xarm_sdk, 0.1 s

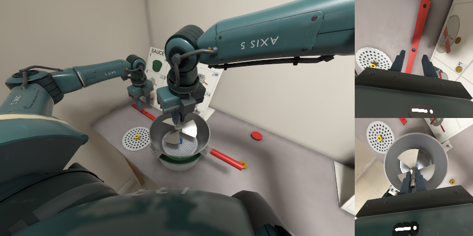R 347 165 200, 11 13 -99, 81 -59 1, 11. L 474 429 63, -1 2 -100, 98 -21 -2, 44. Base. Camera 101 38 478, 63 33 -70, 47 -88 0
right.set_servo_cartesian([347.0, 165.1, 199.6, 179.3, -9.6, 54.0])
right.set_gripper_position(87)
left.set_servo_cartesian([474.1, 428.6, 62.9, -179.0, -0.8, 77.9])
left.set_gripper_position(341)
base.move(0.0, 0.0, 0.0)

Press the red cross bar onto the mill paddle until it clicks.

right.set_servo_cartesian([347.0, 165.1, 179.6, 179.4, -9.7, 54.1])
right.set_gripper_position(4)
left.set_servo_cartesian([474.3, 428.3, 63.7, -179.0, -0.8, 77.8])
base.move(-0.2, -0.1, 0.0)
